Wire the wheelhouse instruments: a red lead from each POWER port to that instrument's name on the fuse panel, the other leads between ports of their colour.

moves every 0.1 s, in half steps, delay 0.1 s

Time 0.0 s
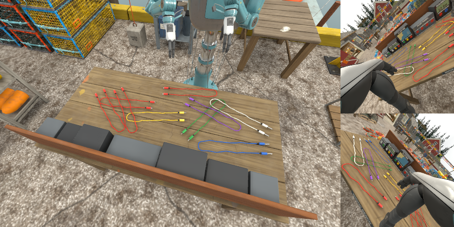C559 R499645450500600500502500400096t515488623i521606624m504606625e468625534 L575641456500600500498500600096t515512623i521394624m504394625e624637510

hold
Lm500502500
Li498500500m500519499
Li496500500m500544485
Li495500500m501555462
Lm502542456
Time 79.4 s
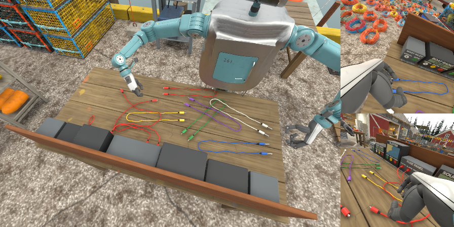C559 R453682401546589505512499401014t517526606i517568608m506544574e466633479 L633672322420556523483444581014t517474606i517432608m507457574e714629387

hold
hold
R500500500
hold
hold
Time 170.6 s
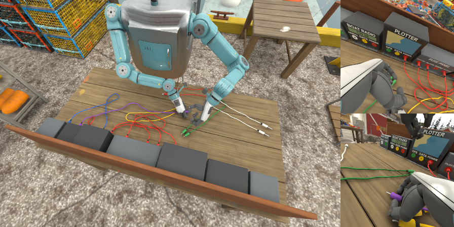C559 R522713380546589504508500400008t518530606i518564607m506543574e428663426 L521672351420557522482444581014t517474607i517433608m507457574e592652420

hold
Rt499502500i500496500
Rt499503500i500495500
Rt499498500
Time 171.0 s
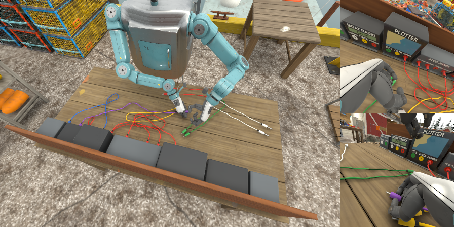C559 R522713380546589504508500400004t518532606i518559608m506543574e428663426 L521672351420557522482444581014t517474607i517433608m507457574e592652420

Rt500499500i501500500
R498502500t501509496i502493496m500500498
R498498500t502519490i503485490m500500497
R500492500t502524485i504480485m500500497
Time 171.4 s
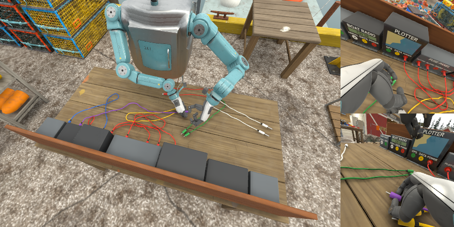C559 R521713380546589504508500400002t518533606i519557607m506543573e428663426 L521672351420557522482444581014t517474607i517433608m507457574e592652420

R500474500t502519489i503483488m500500497
R498452500t502516492i503485491m500500497
R494432498t501511495i502488494m500500497
R494416498t501509496i502489495m500500497e485472473
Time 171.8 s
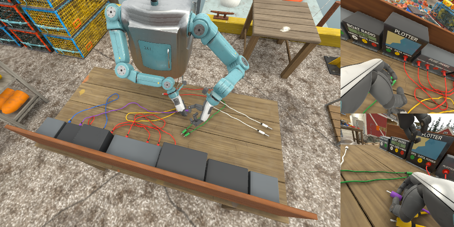C559 R521704380546589504508500400000t518535606i518557607m507543569e426660424 L521672351420557522482444581014t517474607i517433608m507457574e592652420

R494420500m500500497e487470474
R494436500t502511494i502488493m500500497e493476480
R498462500i502489493m500500497e496486488
R500484500t501510495i502490494m500500497
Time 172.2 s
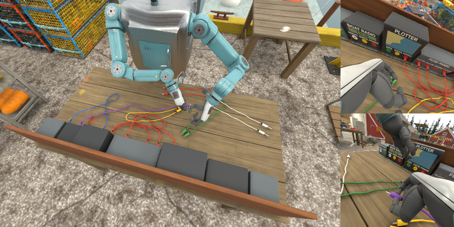C559 R520691380546589504508500400001t518534606i519557608m507543566e424656419 L521672351420556522482444581014t517474607i517433608m507457574e592652420

Rt501510495m500501498
hold
R500500500
hold
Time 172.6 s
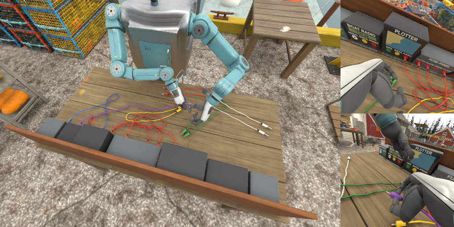C559 R520690380546589504508500400001t518534606i518557608m507544563e424655419 L521672351420557522482444581014t517474607i517433608m507457574e592652420

B500494500
B499481500
B498465500
B498453500
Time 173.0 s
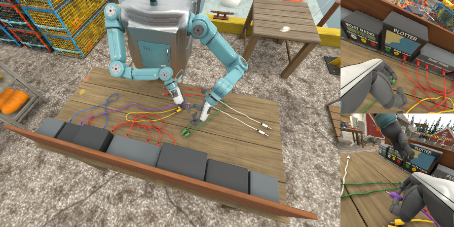C559 R515690381545589504509500400001t518534606i519557608m507544563e416655422 L516672352420556522483444581014t517474607i517433608m507457574e585652423

B497447500
B497447500
B498451500
B498461500
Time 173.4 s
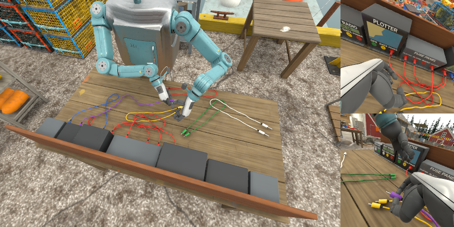C559 R492690389546589504508500400001t518534606i519557608m507544563e394655429 L493672360420557522482444581014t517474607i517433608m507457574e563652430

B499475500
B500491500
hold
hold
